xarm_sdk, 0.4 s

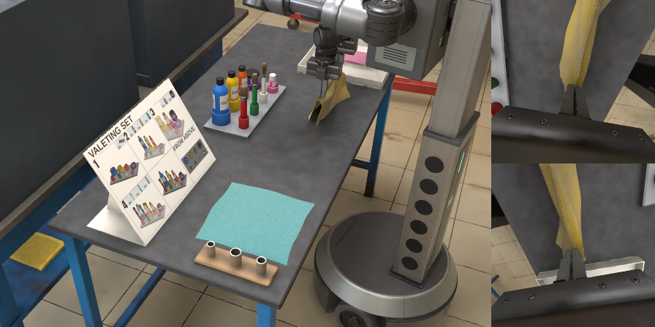R 342 -100 112, 0 0 -100, 98 20 0, 2. L 303 94 112, 1 0 -100, -98 -19 0, 2. Base. Camera -452 1651 1110, 45 -66 -60, -82 -57 0
right.set_servo_cartesian([341.6, -100.4, 112.1, 179.9, -0.1, 101.6])
right.set_gripper_position(18)
left.set_servo_cartesian([303.3, 93.9, 112.3, -179.7, -0.2, -78.8])
left.set_gripper_position(18)
base.move(0.0, 0.0, 0.0)

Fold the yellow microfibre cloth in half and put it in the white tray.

right.set_servo_cartesian([351.9, -100.5, 157.2, 179.7, 0.1, 99.4])
right.set_gripper_position(0)
left.set_servo_cartesian([320.1, 95.5, 157.7, -180.0, -0.1, -81.1])
left.set_gripper_position(0)
